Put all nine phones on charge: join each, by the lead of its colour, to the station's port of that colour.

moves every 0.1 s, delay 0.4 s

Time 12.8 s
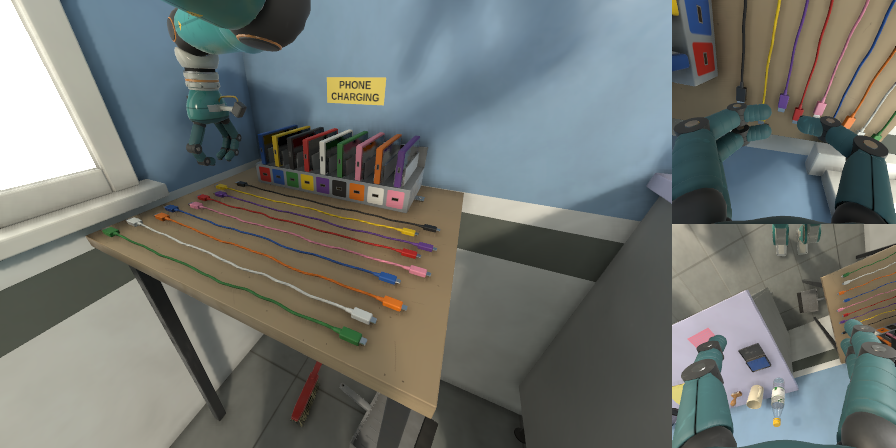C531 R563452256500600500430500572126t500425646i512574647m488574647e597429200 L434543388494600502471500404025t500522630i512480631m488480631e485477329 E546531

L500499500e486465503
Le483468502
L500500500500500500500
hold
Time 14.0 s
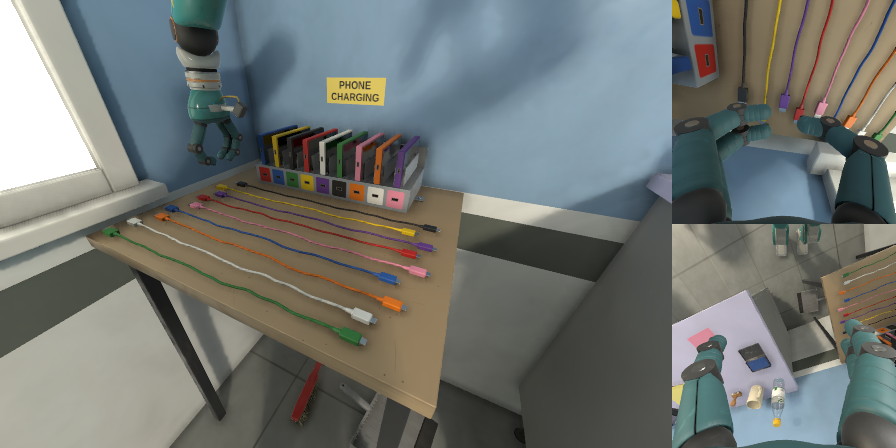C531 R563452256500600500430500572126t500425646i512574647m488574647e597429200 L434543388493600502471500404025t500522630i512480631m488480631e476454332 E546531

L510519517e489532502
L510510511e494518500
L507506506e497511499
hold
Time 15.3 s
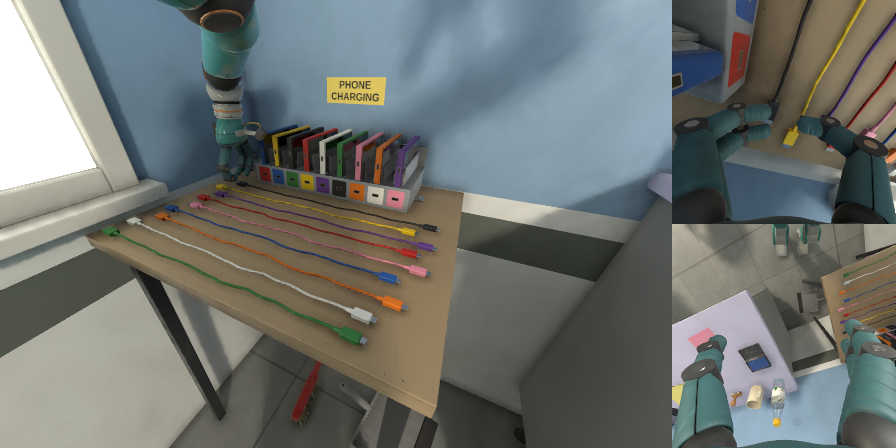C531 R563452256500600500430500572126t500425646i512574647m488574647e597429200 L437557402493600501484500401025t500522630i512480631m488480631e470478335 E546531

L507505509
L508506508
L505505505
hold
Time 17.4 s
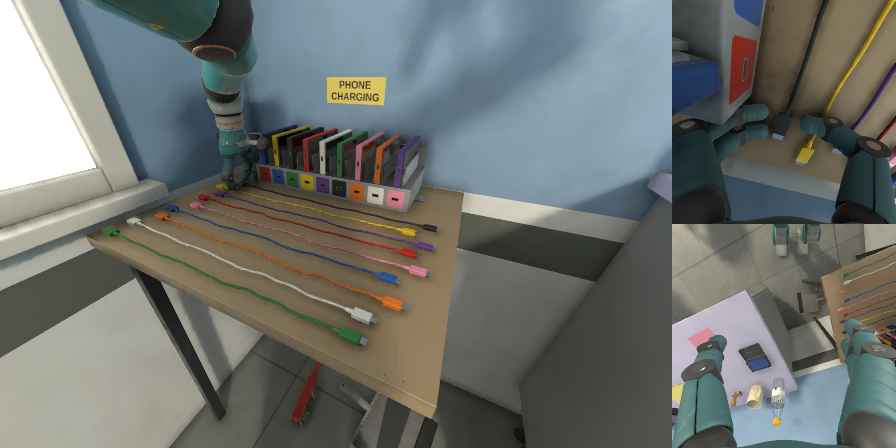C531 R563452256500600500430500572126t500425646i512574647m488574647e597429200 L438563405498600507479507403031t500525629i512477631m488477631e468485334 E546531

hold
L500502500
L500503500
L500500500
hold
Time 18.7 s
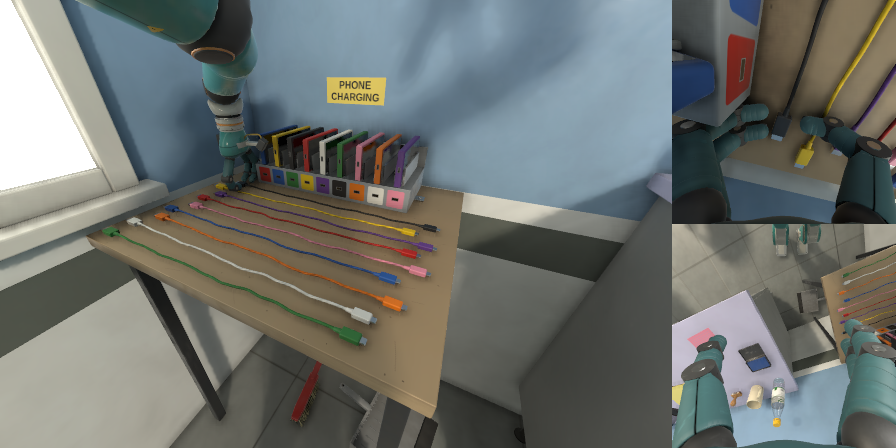C531 R563452256500600500430500572126t500425646i512574647m488574647e597429200 L438564405498600507479507403031t500525629i512477631m488477631e467486334 E546531

L500504500501499500500
L500500501500500500500
L500500501
hold
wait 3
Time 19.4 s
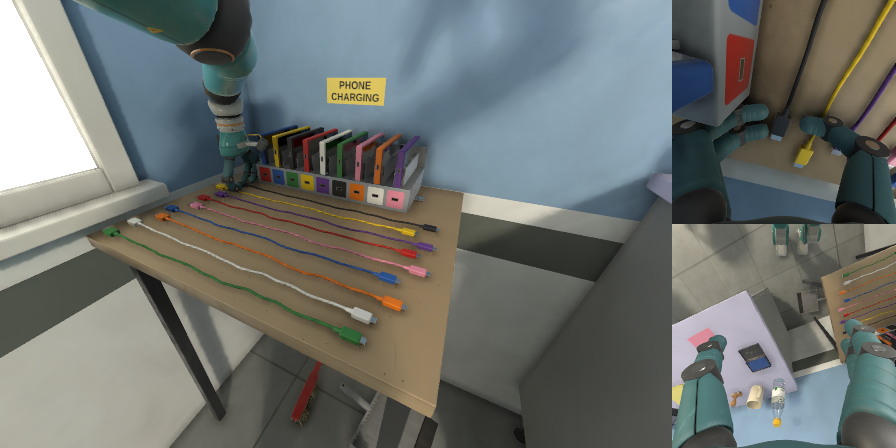C531 R563452256500600500430500572126t500425646i512574647m488574647e597429200 L438564405498600507479506403031t500525630i512477631m488477631e467486334 E546531

L501502500501500500500
Lt500496500i500504500m500504500
L501502500t500495500i500505500m500505500
Li500505500m500505500
L501502501t500497500i500505500m500505500
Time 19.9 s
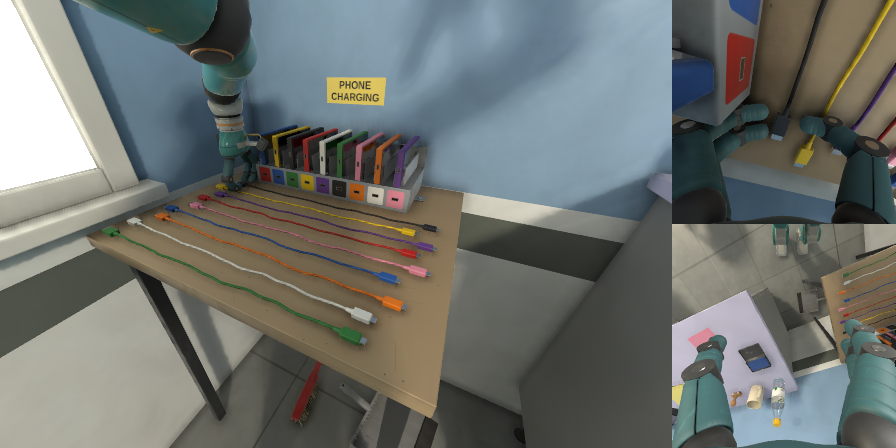C531 R563452256500600500430500572126t500425646i512574647m488574647e597429200 L438564405498600507479506403031t500524630i512477631m488477631e467486334 E546531

Lt500498500i500505500m500505500
Lt500497500i500505500m500505500
Li500505500m500505500
Lt500496501i500505500m500505500
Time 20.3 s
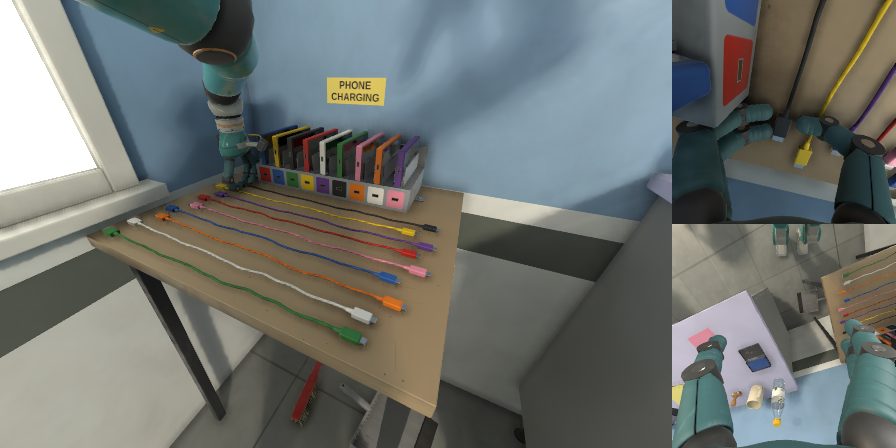C531 R563452256500600500430500572126t500425646i512574647m488574647e597429200 L438564405498600507479507403022t500520629i512481631m488481631e468486334 E546531

Lt500501501i500505500m500500499
Li500505500m500499499
Lt500502500i500505500
Li500505500
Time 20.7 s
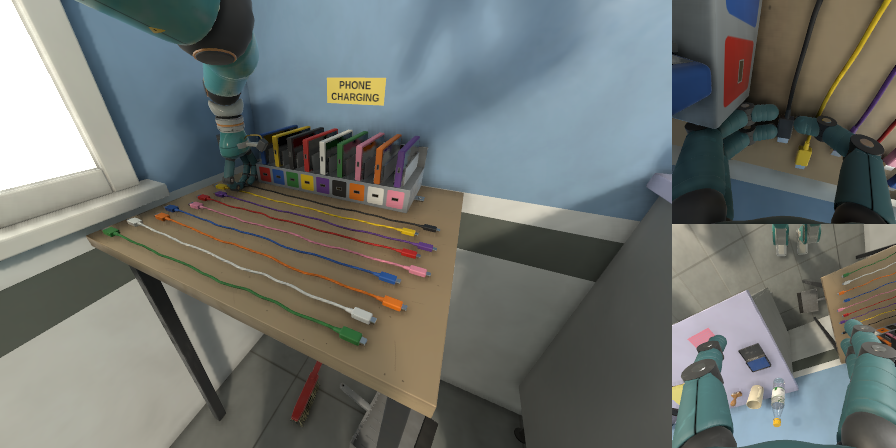C531 R563452256500600500430500572126t500425646i512574647m488574647e597429200 L438564405498600508479507403014t500518629i512488631m488487631e468486334 E546531

Li500505500
Li500506500
Lt500496499i500502498m500502499
Lt500490497i500505496m500506498
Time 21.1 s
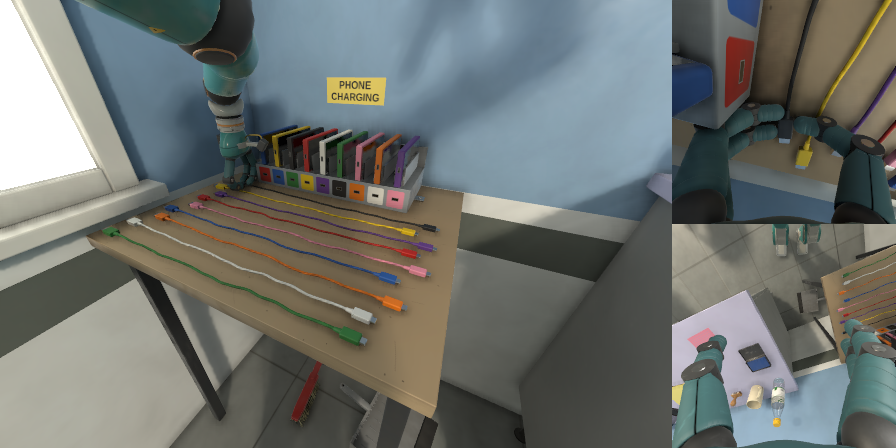C531 R563452256500600500430500572126t500425646i512574647m488574647e597429200 L438564405498600508478507403012t500519629i512493631m488486630e468486334 E546531

Lt500486494i500508494m500510496
L500501500t500486493i500510493m500510495
Li500511493
hold
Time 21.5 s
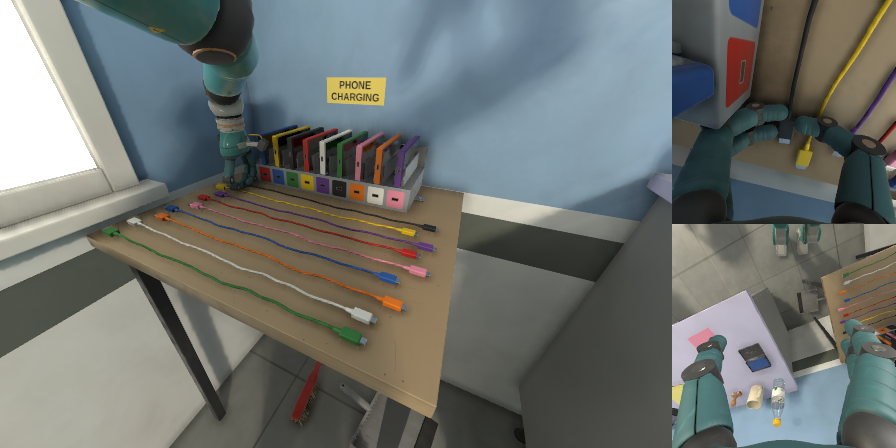C531 R563452256500600500430500572126t500425646i512574647m488574647e597429200 L438564405498600508479507403010t500518629i512495631m488487630e468486334 E546531

Lt500487493
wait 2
L500499499
L499496497
L497491494500503500500t500488493i500510494m500509496
L494485490500507500500t500490495i500509495m500507497
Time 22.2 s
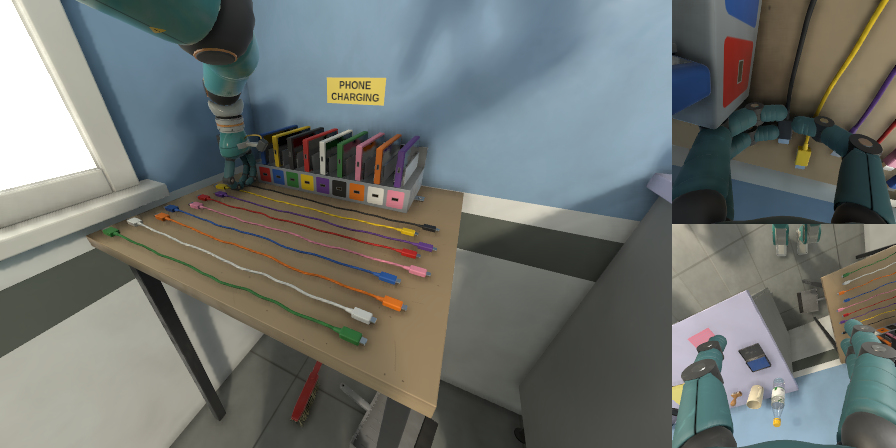C531 R563452256500600500430500572126t500425646i512574647m488574647e597429200 L438564405498600508479507403008t500516629i512495631m488488630e468486334 E546531

L493478484500515500500
L492474479500523501500
L497475479499527504500m500508497e523482493
L504481482498527507500t500488494i500510494m500509496e524487491
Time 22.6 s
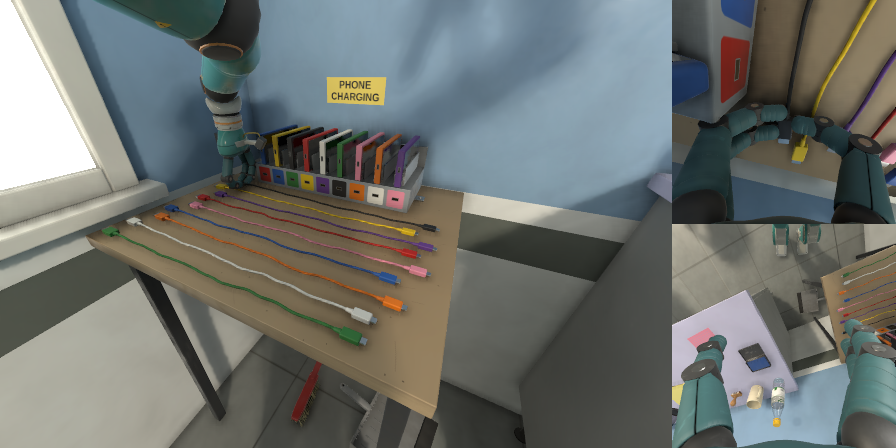C531 R563452256500600500430500572126t500425646i512574647m488574647e597429200 L438562403498600508477507403008t500516629i512495631m488488630e470485334 E546531

L509486484498526509500t500487493i500511494m500510495
L512489485498525510500
L515490486498525510500t500490494i500510495m500508496
L517491486498525511500
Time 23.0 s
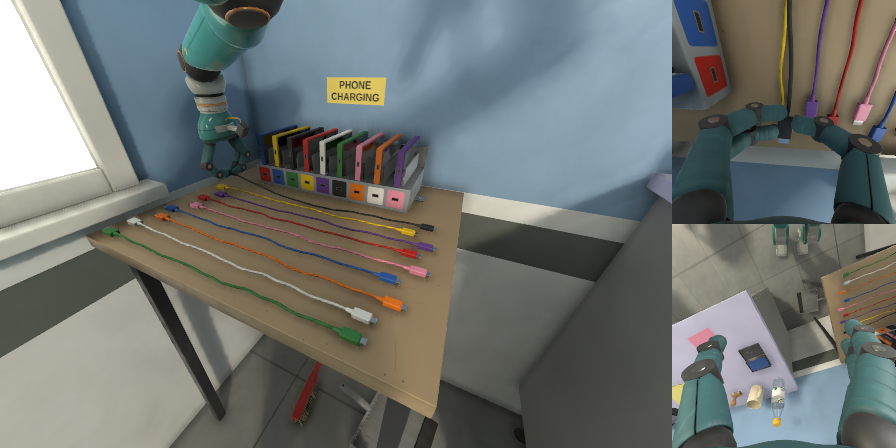C531 R563452256500600500430500572126t500425646i512574647m488574647e597429200 L436551394497600508444505417008t500516629i512495631m488488630e483476330 E546531

L517492486498525511500
L517492486498525511500e527500476
L517492487499524511500e526499475
L517492486499524511500
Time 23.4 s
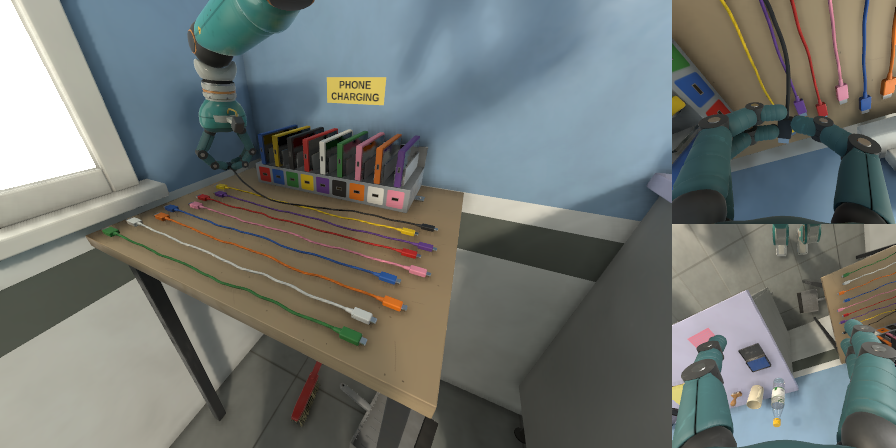C531 R563452256500600500430500572126t500425646i512574647m488574647e597429200 L440546389488599508420495441008t500516630i512495631m488488630e492475325 E546531

L516493486498525511500
L516492487498525511500
L516492486498524511500
L517492485498524511500
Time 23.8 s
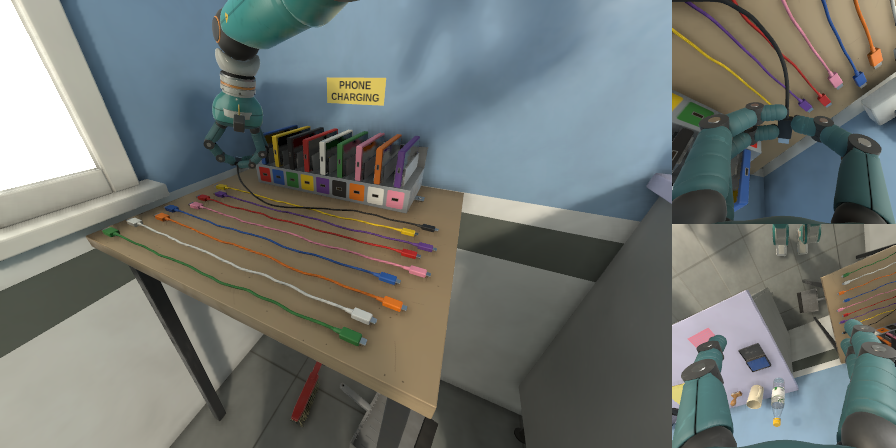C531 R563452256500600500430500572126t500425646i512574647m488574647e597429200 L448542383475596514405479475008t500516630i512495632m488488630e505476314 E546531

L520492484499525510500e518501466
L526493482498524509500e518499463
L539497478496520505500e516498461
L551501476495514499500e514496462
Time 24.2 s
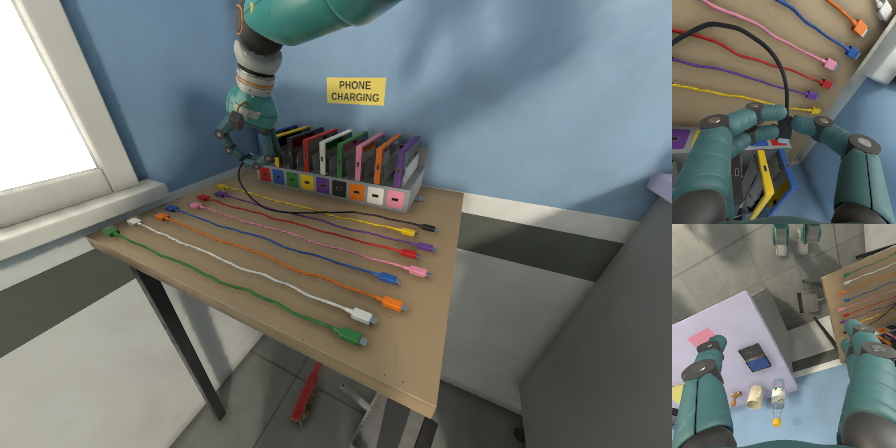C531 R563452256500600500430500572126t500425646i512574647m488574647e597429200 L455538377466591522408463512008t500516630i512495632m488488630e515478301 E546531

L555509479493505491500e508492477
L551518486490497485500e502490498
L538526498487494481500t500488494i500511494m500509496
L522531509486493479500t500487493i500512493m500510495
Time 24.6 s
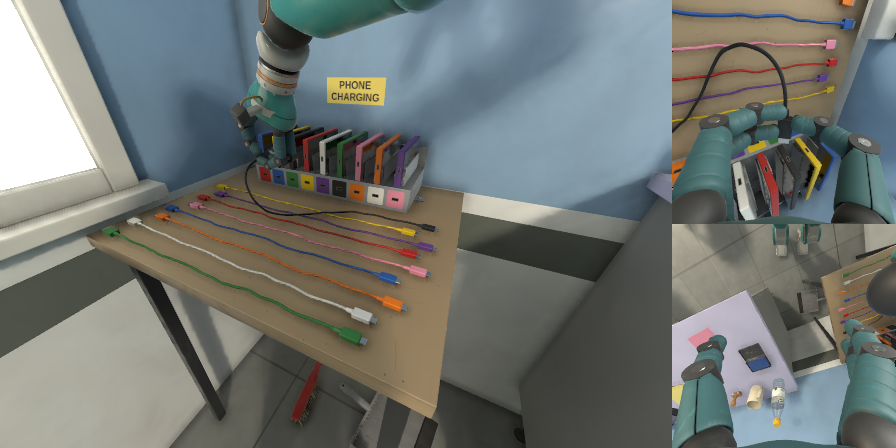C531 R563452256500600500430500572126t500425646i512574647m488574647e597429200 L471536368466589532424454547008t500516630i512495632m488488630e524478280 E546531

L512532517487493479500t500486491i500513492m500511494
L509531520490495482500
L508523518494497489500
L507514515498498495500
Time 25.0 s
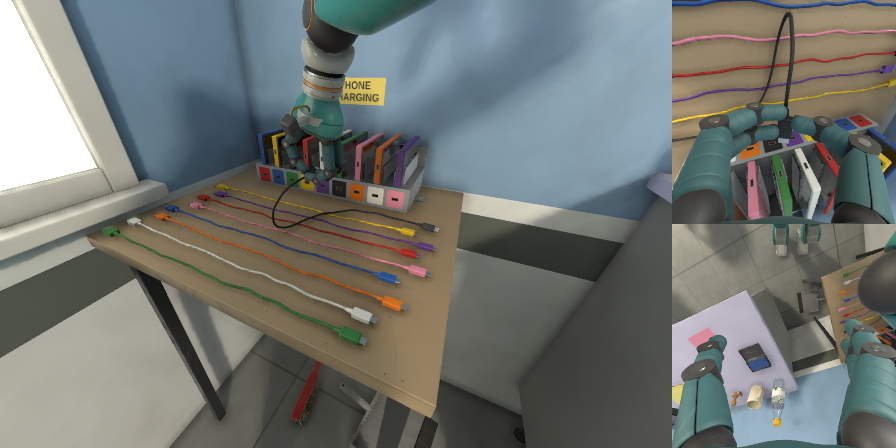C531 R563452256500600500430500572126t500425646i512574647m488574647e597429200 L489543363483597520417476549008t500516630i512495632m488488630e524475282 E546531

L505509511t500487492i500511493m500510495
L503506507t500489494i500510494m500508496
L501502504500500500500
hold
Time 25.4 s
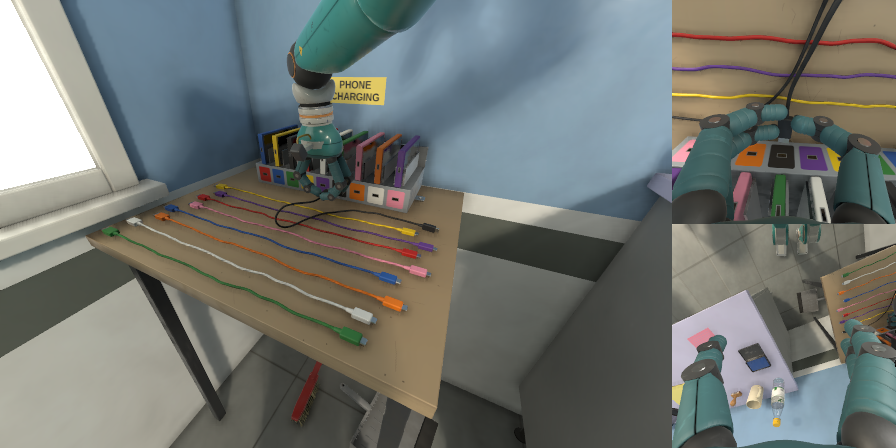C531 R563452256500600500430500572126t500425646i512574647m488574647e597429200 L495556370507600504410505544007t500516630i512495632m488488630e516477300 E546531

L500500500
hold
hold
L502500502
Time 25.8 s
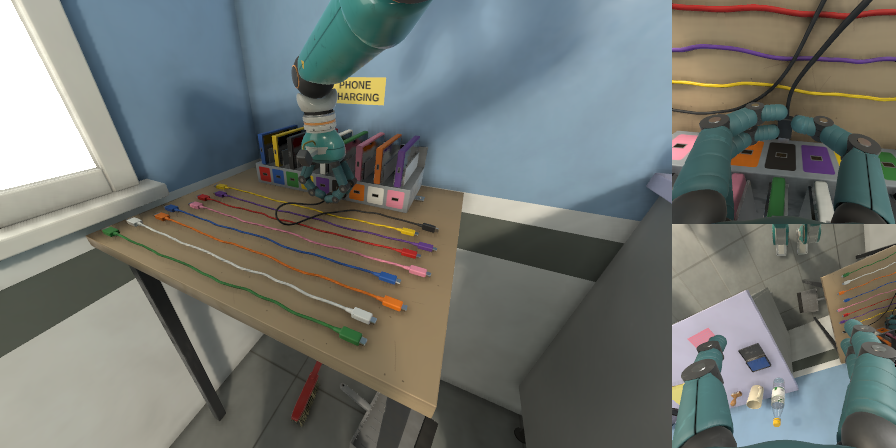C531 R563452256500600500430500572126t500425646i512574647m488574647e597429200 L496558374508600503410506543007t500516630i512495632m488488631e513478303 E546531

L503500504500499499500
L505499507499498499500e496496507
L506499509499498499500
L505498509
L504499507
L503500506501499499500
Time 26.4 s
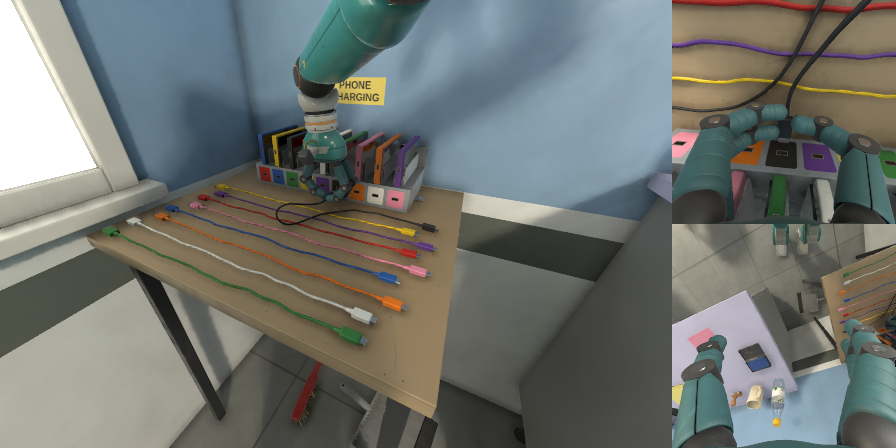C531 R563452256500600500430500572126t500425646i512574647m488574647e597429200 L497558375509600504410506543007t500516630i512495632m488488631e513479304 E546531

L502501505
L502500504t500488493m500509496
L502500503501500500500t500487492i500511493m500510495
Lt500486491i500512492m500511494
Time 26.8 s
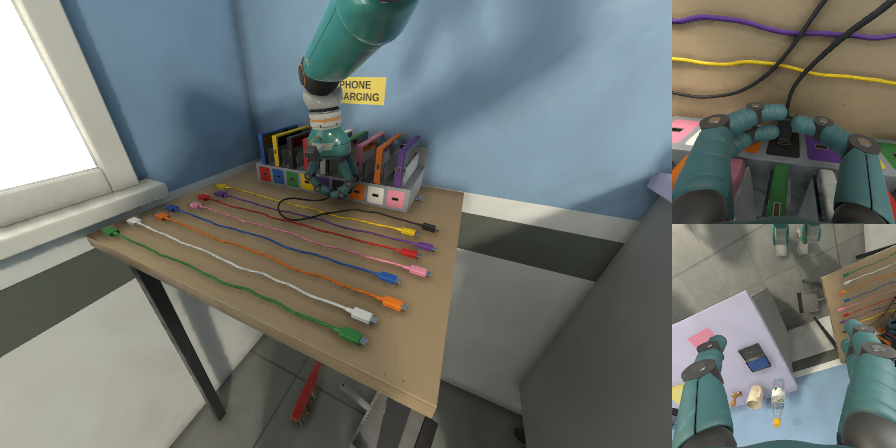C531 R563452256500600500430500572126t500425646i512574647m488574647e597429200 L499558378510600503409508541007t500516630i512495632m488488631e511478307 E546531

Lt500485491
hold
hold
L503499504
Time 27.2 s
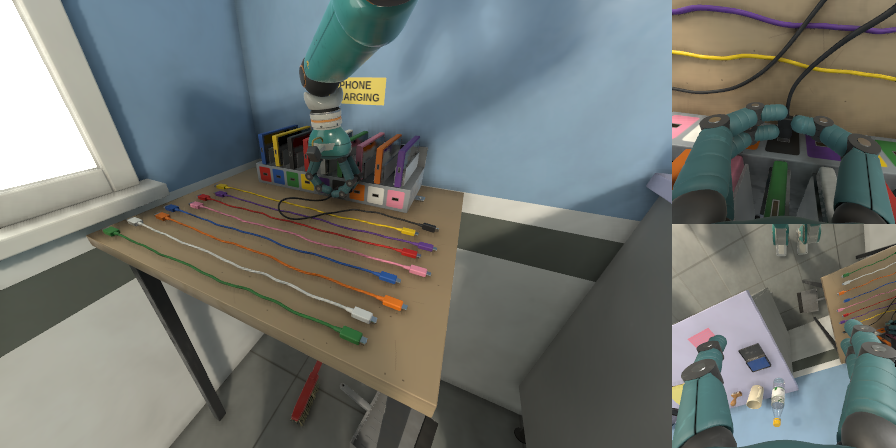C531 R563452256500600500430500572126t500425646i512574647m488574647e597429200 L500558379510599504409508540007t500516630i512495632m488488631e511478308 E546531

L504499506501500499500
L504500507502500499500
L504500507
hold
hold
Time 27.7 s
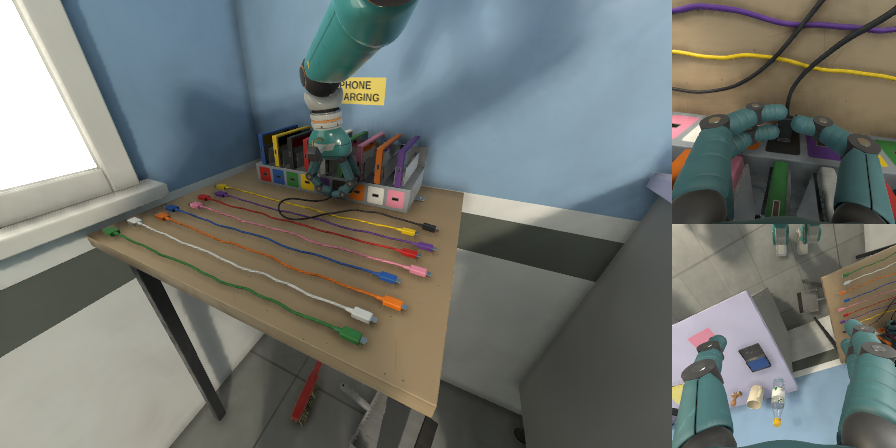C531 R563452256500600500430500572126t500425646i512574647m488574647e597429200 L500558380510599504409508540007t500516630i512495632m488488631e511478308 E546531

hold
L502500503t500487492i500510493m500509495
L501500501t500494496i500500497m500502498
L501500500t500503500i500489499m500494500
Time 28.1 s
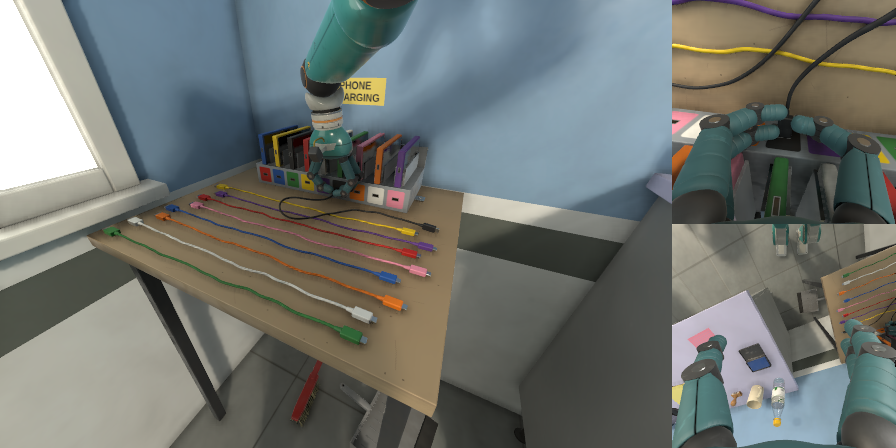C531 R563452256500600500430500572126t500425646i512574647m488574647e598429201 L500558381511599505409508540007t500516630i512495632m488488631e510478308 E546531

L500500499t500506500i500485499m500492500
Lt500507500i500485500m500492500
L500500499499500500500m500495500
L499498497t500501499i500497500m500498500
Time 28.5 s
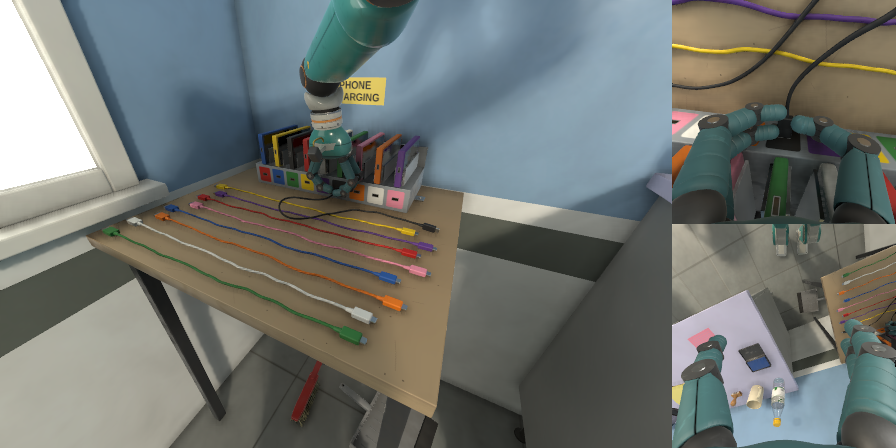C531 R563452256500600500430500572126t500425646i512574647m488574647e597429200 L500558380511599506409508540008t500516630i512494631m488487631e511478307 E546531

L497495494
L494490488t500499500
L489487483500499500500t500501500i500500501m500499500
L480488486500492501500e506489492
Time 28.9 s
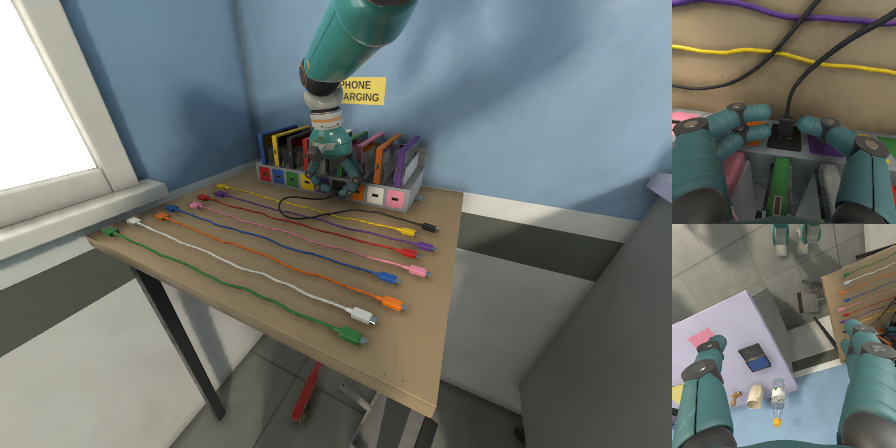C531 R563452256500600500430500572126t500425646i512574647m488574647e597429200 L500558380511599505409508540026t500522630i512479630m488479631e511478307 E546531

L469491493499483501500e500491501
L464495502499478502500e493496510
L463499510498475502500e489500516
L464498514499474502500e486501519
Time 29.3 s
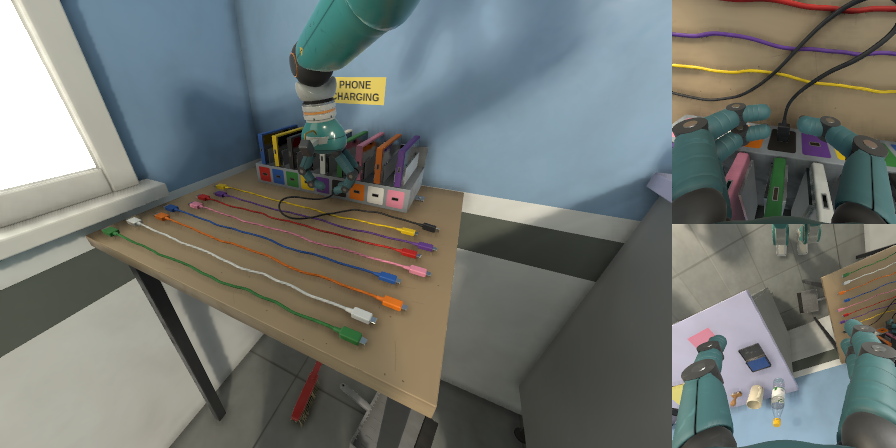C531 R563452256500600500430500572126t500425646i512574647m488574647e597429200 L494553374510599506407508535027t500522629i512479631m488479631e514474303 E546531

L464499514499474502500e484502520
L464498515499474502500
L464499515498475502500
L464500515499475502500
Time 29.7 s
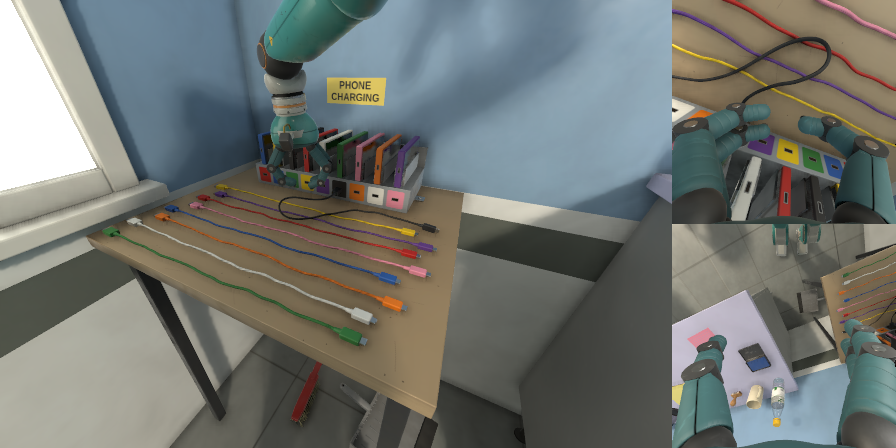C531 R563452256500600500430500572126t500425646i512574647m488574647e597429200 L480551376507600507400506504027t500523629i512479631m488478631e511473307 E546531

L464499515499474502500
L465499514499474502500
L465499514499474502500e475502519
L464499515499474502500e472501519
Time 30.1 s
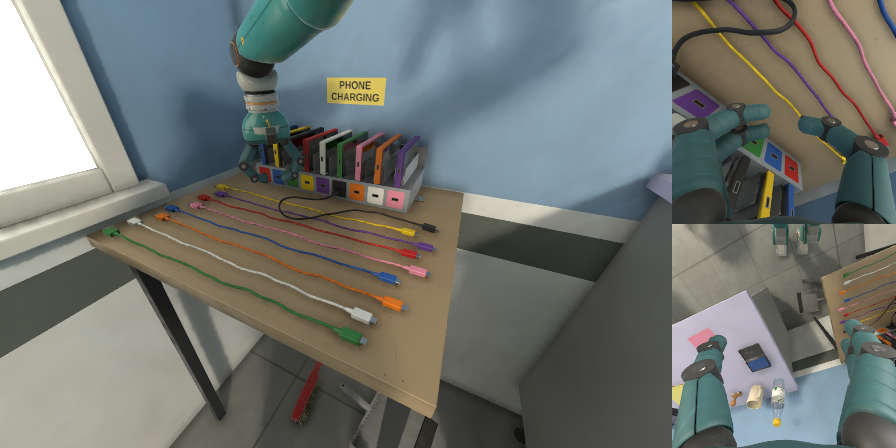C531 R563452256500600500430500572126t500425646i512574647m488574647e597429200 L464551382501600506406503465027t500523629i512479631m488478631e503475316 E546531

L463500516499474502500
L465503517500475502500
L466506517500477501500
L474510515500484501500
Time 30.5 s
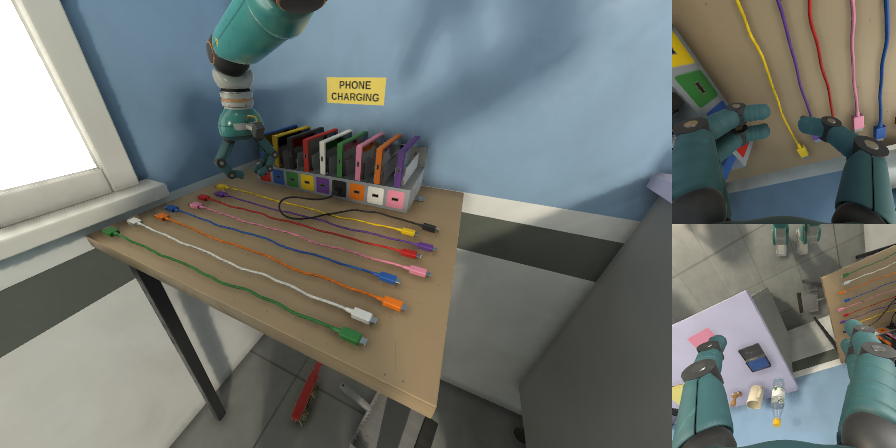C531 R563452256500600500430500572126t500425646i512574647m488574647e597429200 L448550389496600504428499431027t500523629i512479631m488478631e493476324 E546531

L482513513500491501500
L491512510
L496508506
L499504503
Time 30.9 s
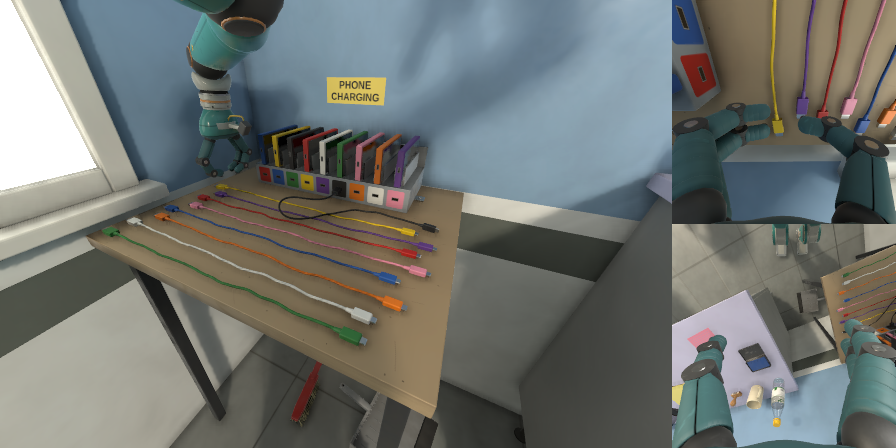C531 R563452256500600500430500572126t500425646i512574647m488574647e597429200 L432552396492600500457497410027t500523629i512479631m488478631e478480332 E546531

hold
hold
L499503501500498499500t500499500i500501499
L498507502500497499500m500501500
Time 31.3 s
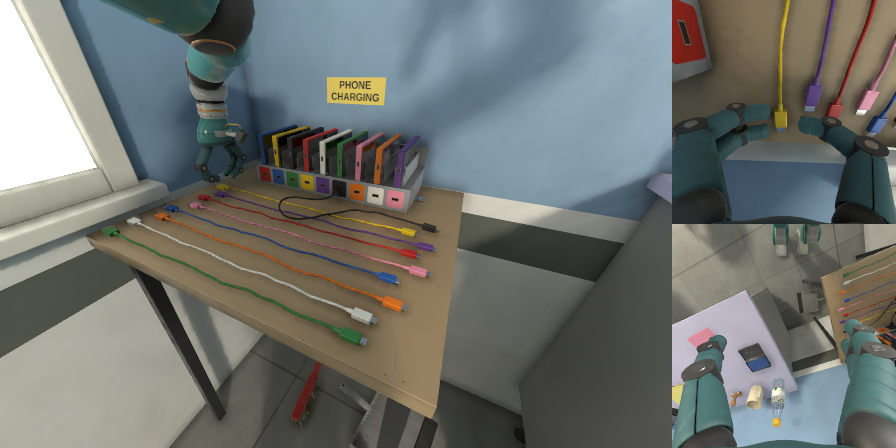C531 R563452256500600500430500572126t500425646i512574647m488574647e597429200 L429557399492600500461496408027t500523629i512479631m488478631e468484334 E546531

L497511502500496500500i500501500
L497513503500496500500
L497511502
L498508501
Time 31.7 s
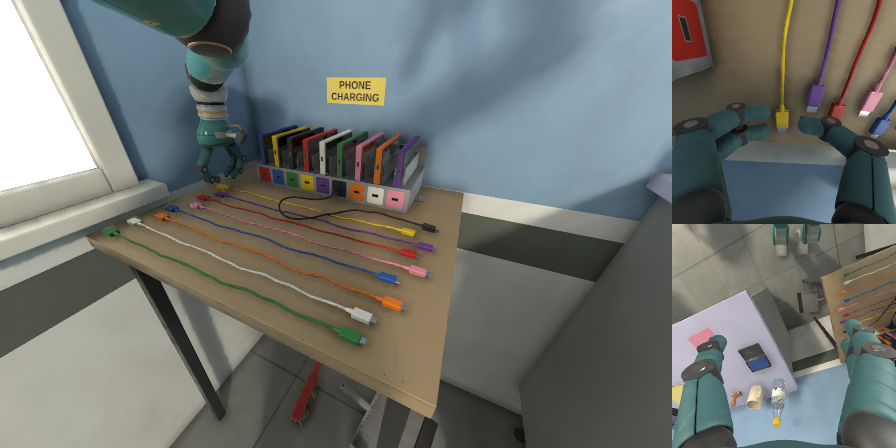C531 R563452256500600500430500572126t500425646i512574647m488574647e597429200 L428558400492600500463497407027t500522629i512479631m488478631e467484335 E546531

L499506500
L500504500
hold
Lt500500501
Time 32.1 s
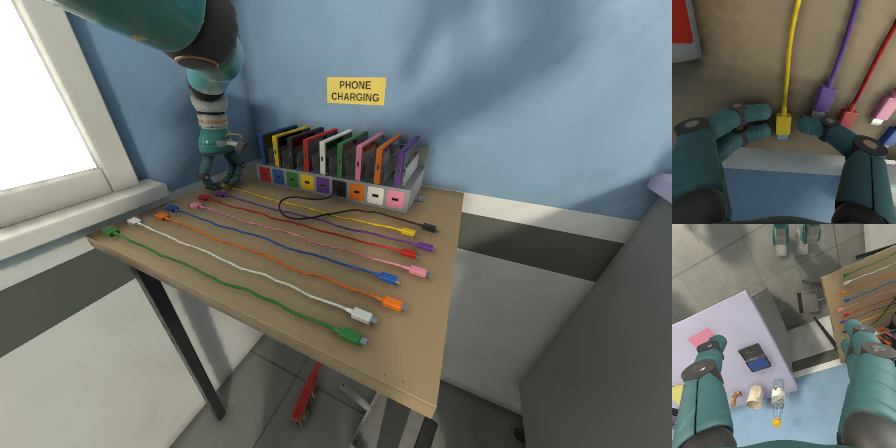C531 R563452256500600500430500572126t500425646i512574647m488574647e597429200 L427563400492600499467497406025t500522629i512480631m488479631e463487335 E546531

hold
Li500499501
hold
hold
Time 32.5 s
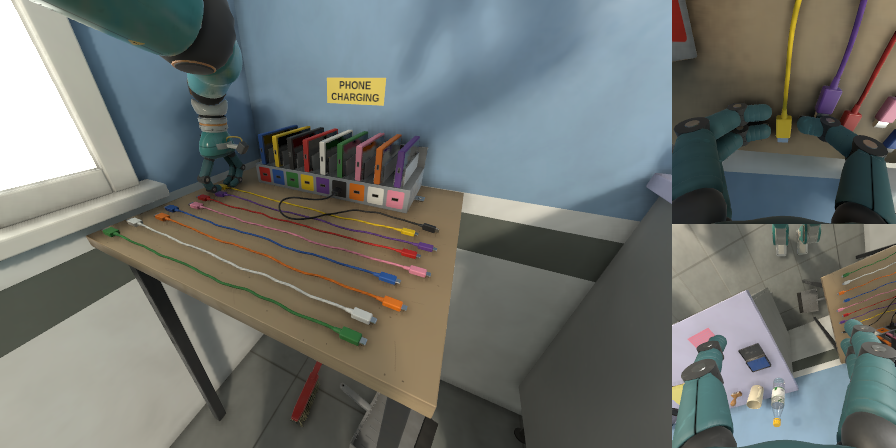C531 R563452256500600500430500572126t500425646i512574647m488574647e597429200 L427564401492600499466497406025t500522629i512480630m488479631e462488335 E546531

Lt500496500i500503501m500504500
Lt500495500i500504501m500505500
Li500505501m500505500
L500501500t500496500i500505501m500505500
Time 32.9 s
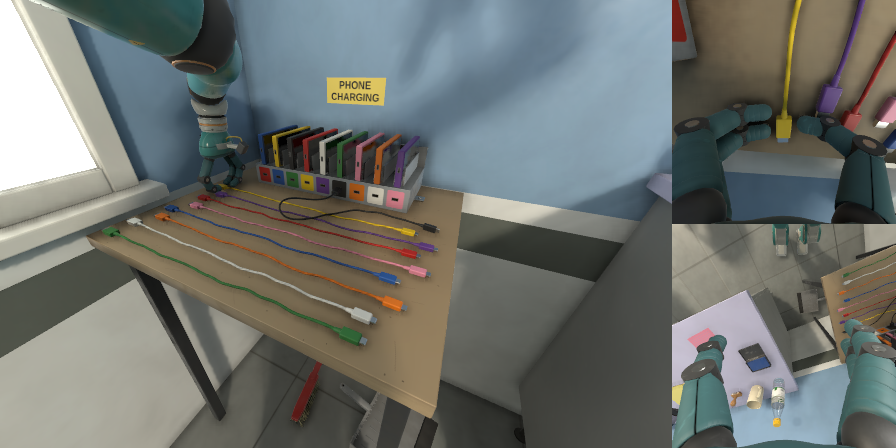C531 R563452256500600500430500572126t500425646i512574647m488574647e597429200 L427564401493600499466497406025t500522630i512480630m488479631e462488335 E546531

Li500505500m500505500
Lt500497500i500505500m500505500
Lt500502500i500505501m500499500
Li500504500
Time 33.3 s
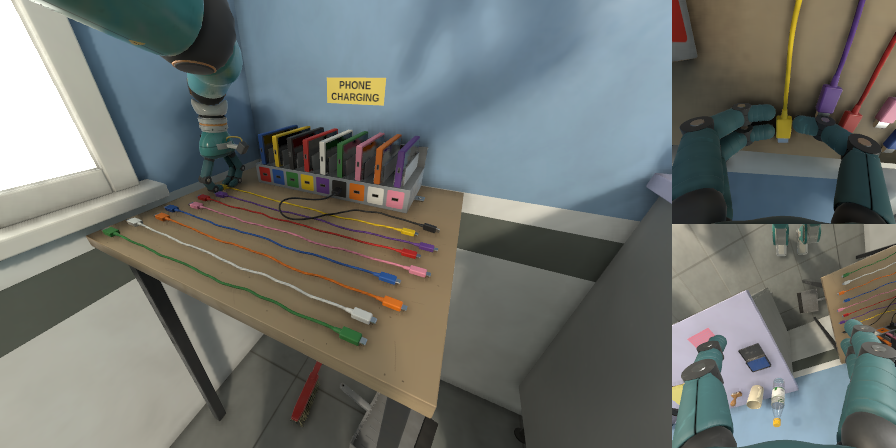C531 R563452256500600500430500572126t500425646i512574647m488574647e597429200 L427564401493600499466497406016t500517630i512484630m488484631e462488335 E546531

Li500505500m500499499
Li500505500
Lt500498500i500502501
Lt500493497i500502498m500504498
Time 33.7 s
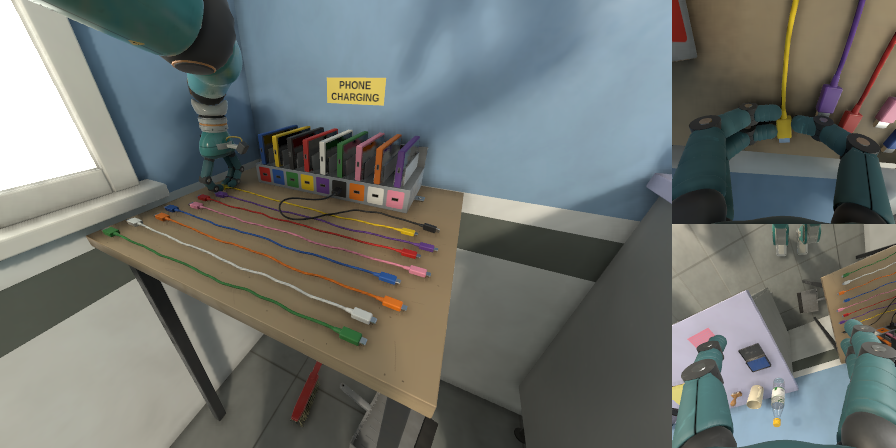C531 R563452256500600500430500572126t500425646i512574647m488574647e597429200 L427564401493600499466497406012t500517630i512490630m488486631e462488335 E546531

Lt500488494i500505496m500508497
Lt500486492i500509494m500511495
hold
hold
